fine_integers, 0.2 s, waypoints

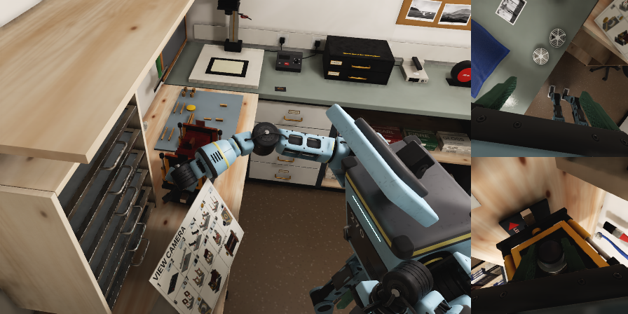R 649 -410 179, 5 -64 -77, 84 -39 38, 42. L 317 289 353, 26 0 -97, 0 -100 0, 110. Base. Camera 675 536 1175, -18 -71 -68, -98 22 3
64899,-40995,17925,21750,12025,-3695,4151,31698,28901,35277,31130,-20,4119,11000,0,0,0

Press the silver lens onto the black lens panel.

64855,-41190,17925,21786,11995,-3686,3234,31704,28882,35345,31131,-20,4114,11000,8,7,-3
